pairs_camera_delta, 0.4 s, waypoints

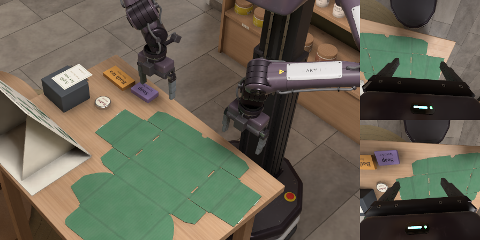R -70 -102 1819, 2 73 69, 77 43 -48, 110. L 180 53 1678, -9 66 75, 76 52 -38, 110. Base. Camera 1385, 3 -70 -72

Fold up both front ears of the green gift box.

R: position x=-2 y=+35 z=+38 rotation rx=+0.0 ry=-0.1 rz=-0.2 grip=-40 | L: position x=-1 y=+35 z=+38 rotation rx=-0.1 ry=+0.0 rz=+0.0 grip=-40 | base forward=+0 left=+0 turn_left=+0.0
